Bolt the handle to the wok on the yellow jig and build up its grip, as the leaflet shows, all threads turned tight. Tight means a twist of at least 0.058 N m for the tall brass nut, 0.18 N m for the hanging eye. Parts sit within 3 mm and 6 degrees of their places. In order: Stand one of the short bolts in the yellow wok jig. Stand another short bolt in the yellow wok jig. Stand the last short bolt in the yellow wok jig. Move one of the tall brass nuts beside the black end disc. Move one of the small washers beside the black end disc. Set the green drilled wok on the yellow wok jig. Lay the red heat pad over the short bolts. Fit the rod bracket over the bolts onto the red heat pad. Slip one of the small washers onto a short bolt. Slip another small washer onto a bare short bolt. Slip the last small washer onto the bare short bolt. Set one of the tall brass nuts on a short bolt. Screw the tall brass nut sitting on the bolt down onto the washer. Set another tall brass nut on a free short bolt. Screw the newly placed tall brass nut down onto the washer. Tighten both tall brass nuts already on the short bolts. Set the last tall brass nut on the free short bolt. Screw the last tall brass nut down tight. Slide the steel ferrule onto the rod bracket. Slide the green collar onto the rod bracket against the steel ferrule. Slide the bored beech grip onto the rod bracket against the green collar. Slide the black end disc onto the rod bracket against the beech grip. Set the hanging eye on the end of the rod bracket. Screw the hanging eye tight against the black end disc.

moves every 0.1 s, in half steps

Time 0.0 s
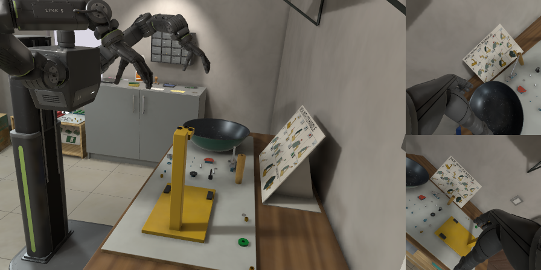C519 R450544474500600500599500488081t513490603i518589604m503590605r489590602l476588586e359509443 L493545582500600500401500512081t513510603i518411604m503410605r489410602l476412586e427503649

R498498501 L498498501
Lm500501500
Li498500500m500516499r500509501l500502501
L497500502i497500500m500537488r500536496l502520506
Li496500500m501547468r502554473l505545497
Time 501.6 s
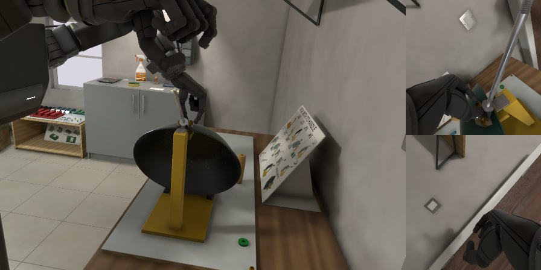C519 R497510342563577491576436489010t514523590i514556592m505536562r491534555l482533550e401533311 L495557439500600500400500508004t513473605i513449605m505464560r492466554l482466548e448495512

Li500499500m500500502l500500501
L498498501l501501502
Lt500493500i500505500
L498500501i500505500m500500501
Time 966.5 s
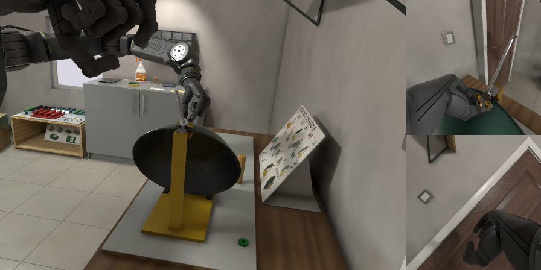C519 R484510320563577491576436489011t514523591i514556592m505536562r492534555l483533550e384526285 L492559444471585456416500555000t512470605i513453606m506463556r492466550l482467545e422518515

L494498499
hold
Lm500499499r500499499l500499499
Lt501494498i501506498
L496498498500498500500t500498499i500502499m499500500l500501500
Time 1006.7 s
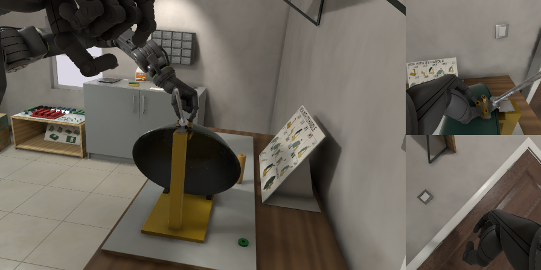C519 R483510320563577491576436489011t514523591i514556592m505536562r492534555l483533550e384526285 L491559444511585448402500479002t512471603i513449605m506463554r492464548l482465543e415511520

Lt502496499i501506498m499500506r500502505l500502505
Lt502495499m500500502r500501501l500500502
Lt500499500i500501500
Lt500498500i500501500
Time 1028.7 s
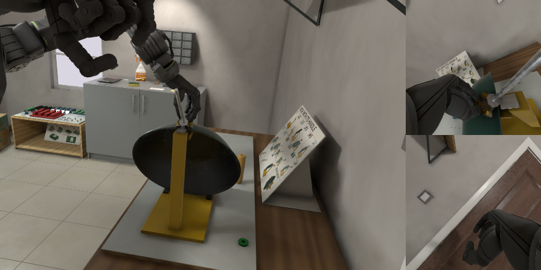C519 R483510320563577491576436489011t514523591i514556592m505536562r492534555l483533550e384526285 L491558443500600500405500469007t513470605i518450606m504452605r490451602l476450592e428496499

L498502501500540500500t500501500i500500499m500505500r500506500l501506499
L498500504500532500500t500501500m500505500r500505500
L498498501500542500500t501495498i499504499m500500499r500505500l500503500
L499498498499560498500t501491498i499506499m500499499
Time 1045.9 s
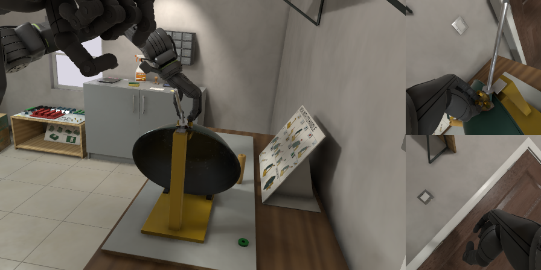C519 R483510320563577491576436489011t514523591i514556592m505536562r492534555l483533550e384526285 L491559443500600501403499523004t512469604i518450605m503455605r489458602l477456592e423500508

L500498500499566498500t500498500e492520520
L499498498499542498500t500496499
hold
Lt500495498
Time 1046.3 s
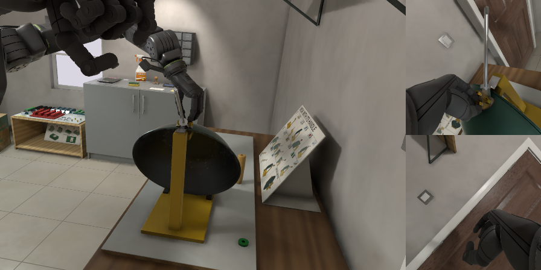C519 R483510321563577491576436489011t514523591i514556592m505536562r492534555l483533550e384526285 L492559444500600500414500551004t512470604i518452605m503455605r489458602l477456592e422503511

Lt500494498
hold
Lt501495499
Lt500499500i500501500
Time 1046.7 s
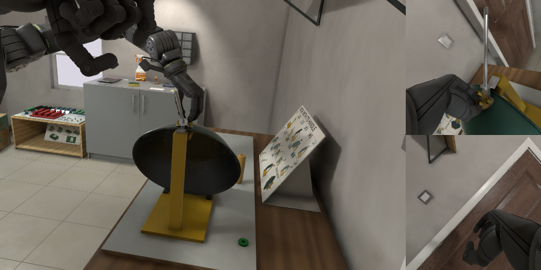C519 R483510320563577491576436489011t514523591i514556592m505536562r492534555l483533550e384526285 L492559444500600500414500551004t512470604i518452605m503455605r489458602l477456592e422503511

L497498499t500501500i500499500r500499500l500499500
L496494501t500501500i500498500m500498500r500498500l500498500
L496490501t500502500i500497500m500497500r500497500l500497500
L497488502500496500500
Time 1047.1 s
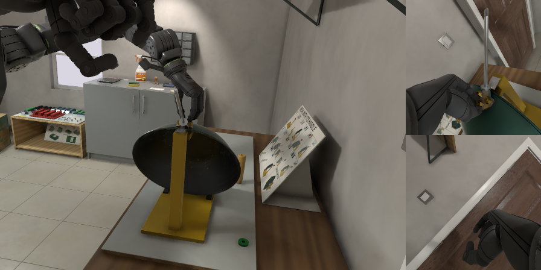C519 R483510320563577491576436489011t514523591i514556592m505536562r492534555l483533550e384526285 L492558444500600500414500551007t512472604i518450605m503454605r489457602l477454592e421503511

L497488502500488500500i500498500
L498492501500462500500t500500499i500498500
L497498499501436502500t501500500m500497500r500495500l500495500
L496504498501412502500m500496500r500492500e526486463
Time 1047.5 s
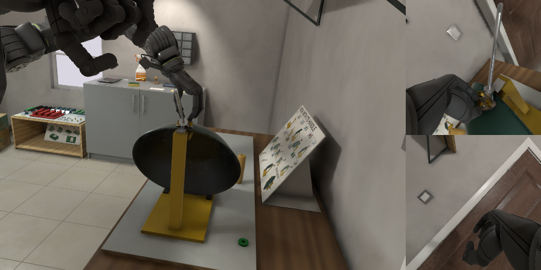C519 R483510320563577491576436489011t514523591i514556592m505536562r492534555l483533550e384526285 L491557444499600500404499529010t512472604i518448605m503451605r489453602l477451592e422501510

L496506498500400500500r500493500l500494500
L496508498501394497500t500501500e539476436
L497506499501398497500e538466427
L497502502502426499500
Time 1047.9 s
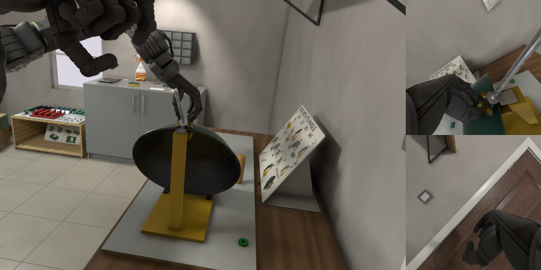C519 R483510320563577491576436489011t514523591i514556592m505536562r492534555l483533550e384526285 L491558443499600499403499477012t512473604i518448605m503448605r489448602l477447592e427497501

L497500502502460499500
L497500502t501500501m500500501
hold
Lt502501501
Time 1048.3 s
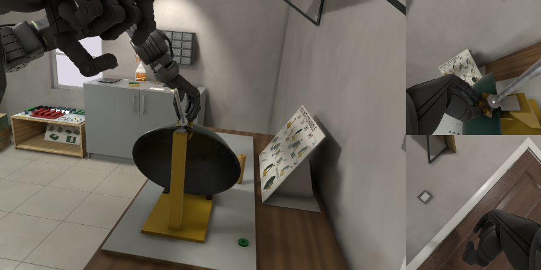C519 R483510320563577491576436489011t514523591i514556592m505536562r492534555l483533550e384526285 L491558444500600500408500460012t512472604i518448605m503448606r489447602l477446592e429495497

hold
Lt501495500i500504500m500506500r500505500l500506500
L497500499
L497502499t501495500i500505500m500506500r500505500l500506500
Lt500500499i500500499m500506500r500505500l500506500
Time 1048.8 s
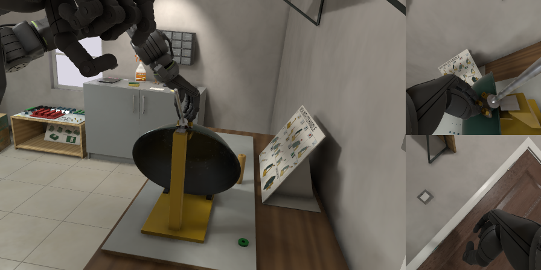C519 R483510320563577491576436489011t514523591i514556592m505536562r492534555l483533550e384526285 L491559443500600500408500460005t512470605i518450606m503454606r489452602l477452592e429495497

L498500501500514500500t501495498i500503499m500501499r500506500
L498500501500538500500t501492497i500504498m500500498
L498500501500562500500m500499499
L498500501500576500500t501493498e474520548
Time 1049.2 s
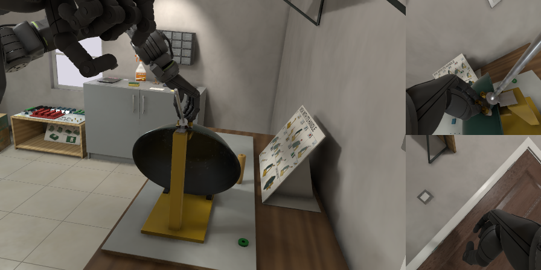C519 R483510320563577491576436489011t514523591i514556592m505536562r492534555l483533550e384526285 L491559443500600500404500472003t512469604i518450605m503456604r489457602l477456592e427497501

L499500503499580498500t502495499i499505499
L498498501499580498500
L500498500499580498500
L500500500500580500500
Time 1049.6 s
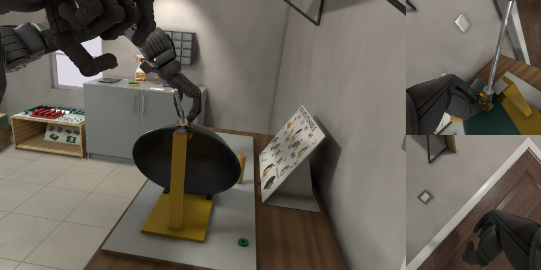C519 R483510320563577491576436489011t514523591i514556592m505536562r492534555l483533550e384526285 L491559443500600500402500518003t512468604i518449606m503455605r489458602l477456592e423501509

L500498500499566498500
L499498498499540498500
hold
L497500495500506500500
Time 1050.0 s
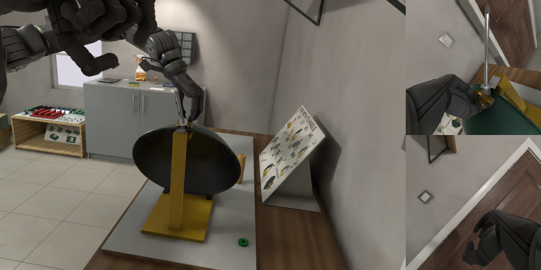C519 R483510321563577491576436489011t514523591i514556592m505536562r492534555l483533550e384526285 L492559444500600500414500550003t513469605i517450606m503455605r489458602l477456592e422505512

hold
L496500498t500493498
Le503492493
hold
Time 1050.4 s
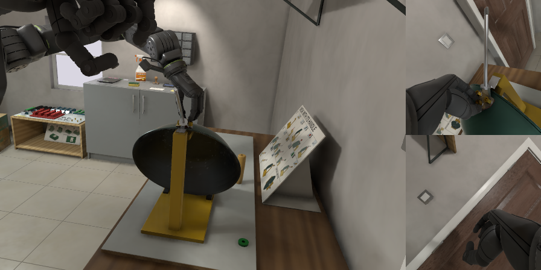C519 R483510321563577491576436489011t514523591i514556592m505536562r492534555l483533550e384526285 L492559444500600499414501551003t512469605i517451605m503455605r489458602l477456592e422505512

hold
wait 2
L496498498t502496499
Lt501499500i500501500
L494494499t500501500i500499500m500499500r500499500l500499500
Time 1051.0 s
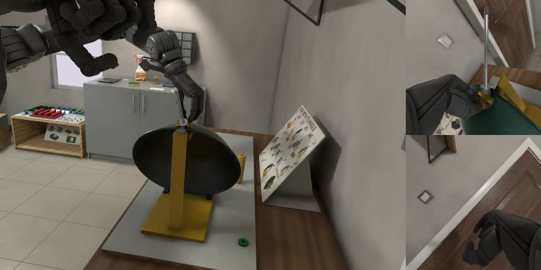C519 R483510320563577491576436489011t514523591i514556592m505536562r492534555l483533550e384526285 L492559444500600500414500551002t511468604i517451605m503455605r489458602l477456592e421504511

L496490501t500501500i500498500m500498500r500498500l500498500
L496488501501496502500t500502500i500498500m500497500r500497500l500497500
L496488501501488502500t500503500i500498500m500497500r500497500l500497500
L497492499500462500500t500503500i500497500m500497500r500497500l500497500
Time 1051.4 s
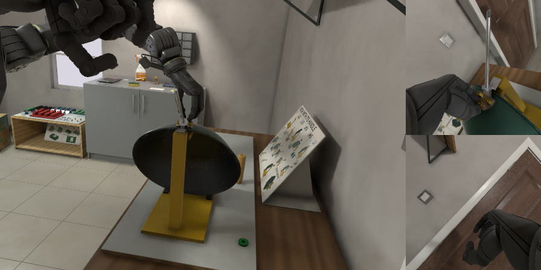C519 R483510320563577491576436489011t514523591i514556592m505536562r492534555l483533550e384526285 L491557444499600500412500548007t511470604i517448606m503452605r489455602l477453592e421503511

L497496499500434500500
L497504499500412500500t501502500i500499500m500497500r500493500l500494500
L496506498502400499500i500501500e531468446
L497508499502394499500m500498501l500495500
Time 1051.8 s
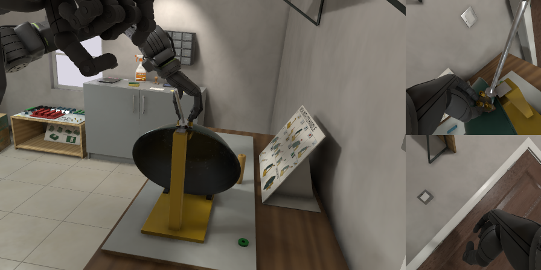C519 R483510320563577491576436489011t514523591i514556592m505536562r492534555l483533550e384526285 L491558444499600500400499507011t511472604i517447605m503450605r489449602l477448592e424499506

L497506499502398499500t501501500i501501500e539468426
L497502499501426497500
hold
L497498502
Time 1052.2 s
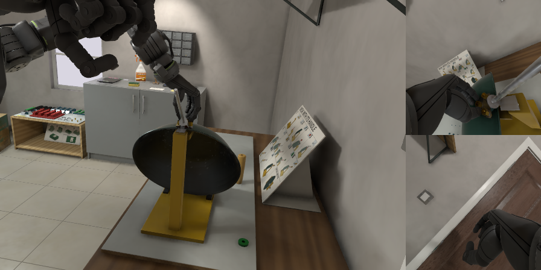C519 R483510320563577491576436489011t514523591i514556592m505536562r492534555l483533550e384526285 L491558443500600500408500462012t511472604i518448605m503448606r489448602l477446592e429495497

hold
Lt502501501
hold
L497500499t502501501
L497500499500510500500
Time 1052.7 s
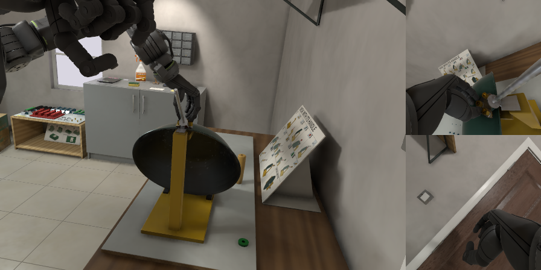C519 R483510320563577491576436489011t514523591i514556592m505536562r492534555l483533550e384526285 L491558444500600500408500461012t512472605i518448606m503448606r489448602l477446592e429495497

L497500499500528500500t502502500
L497500499500546500500
L498500501500556500500
L498498501500548500500
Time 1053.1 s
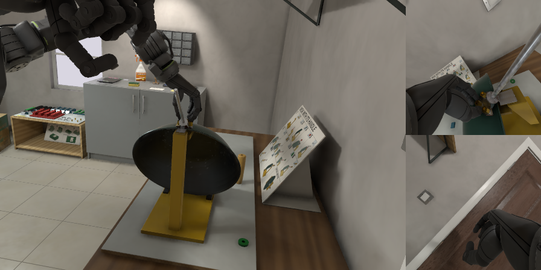C519 R483510320563577491576436489011t514523591i514556592m505536562r492534555l483533550e384526285 L491559443500600500402500481012t513473604i518448606m503448606r489448602l477446592e427497501

L498498501500530500500t501502500
Lt499500500
hold
Lt499499500
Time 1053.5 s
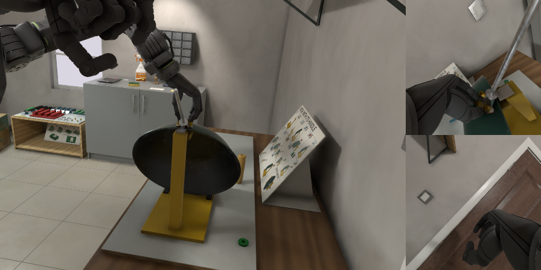C519 R483510320563577491576436489011t514523591i514556592m505536562r492534555l483533550e384526285 L491559443500600500400500494013t513474605i518448606m503448606r489448602l477446592e425498504

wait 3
L497498502
hold
L497498502
hold
hold
Lt500495500i500506500m500506500r500505500l500506500
L497500502
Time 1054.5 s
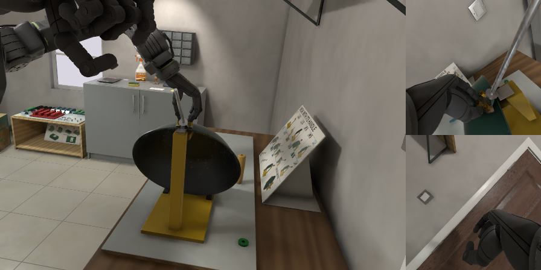C519 R483510320563577491576436489011t514523591i514556592m505536562r492534555l483533550e384526285 L491558444500600500400500494011t513473605i518449606m503449606r489448602l476447592e425498504

Lt500495500i500506500m500506500r500505500l500506500
Lt500500499i500501500m500506500r500505500l501506499
Lt500495498i499505498m500501499r500507500l500506500
Lt501490496i499508497m500501498
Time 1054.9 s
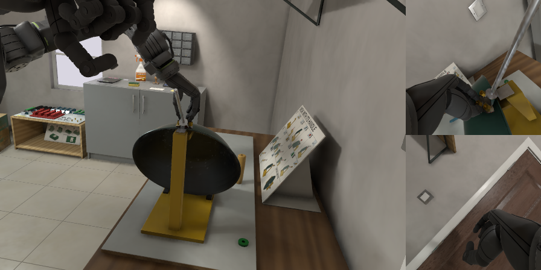C519 R483510320563577491576436489011t514523591i514556592m505536562r492534555l483533550e384526285 L491558444500600500400500494004t513470604i518451606m503457606r489455602l477455592e425498504

Lt501486495i499510496m500501498l500502500
L498500501t502487496
hold
Lt503490497i499511496
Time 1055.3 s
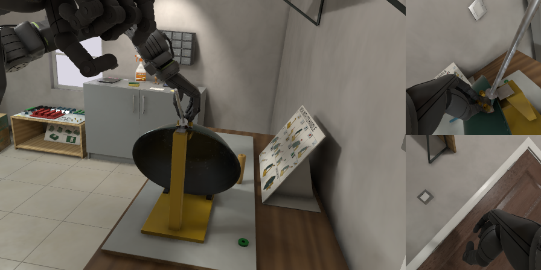C519 R483510320563577491576436489011t514523591i514556592m505536562r492534555l483533550e384526285 L491559444500600500400500494000t512467604i518451606m503458604r489459602l477458592e425498504

hold
hold
L498500501500528500500e491502511
L498500501500550500500
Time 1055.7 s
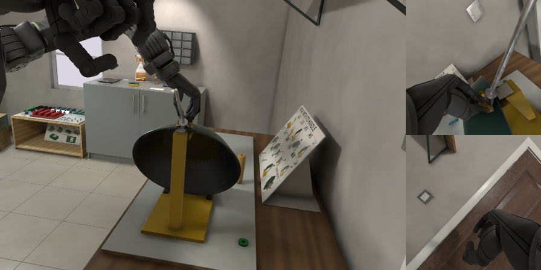C519 R483510320563577491576436489011t514523591i514556592m505536562r492534555l483533550e384526285 L491559444500600500400500502001t512467604i518451606m503458604r489459602l477458592e425498505

L497498502500548500500
hold
L498498501499510498500
hold
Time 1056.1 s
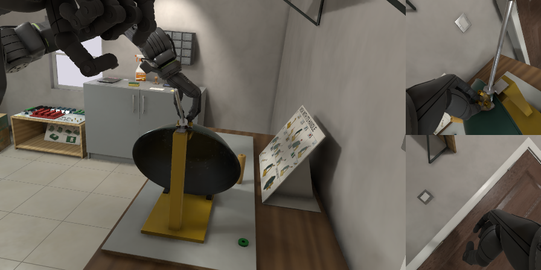C519 R483510320563577491576436489011t514523591i514556592m505536562r492534555l483533550e384526285 L491559444500600500402500519001t512468604i518451606m503458604r489459602l477458592e423500508

hold
hold
hold
L498500501500526500500
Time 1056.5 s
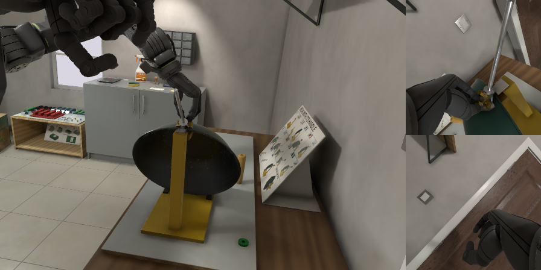C519 R483510320563577491576436489011t514523591i514556592m505536562r492534555l483533550e384526285 L491559444500600500402500519001t512467604i518451606m503458604r489459602l477458592e423500508

L498500501500550500500
L498498501500548500500
hold
hold
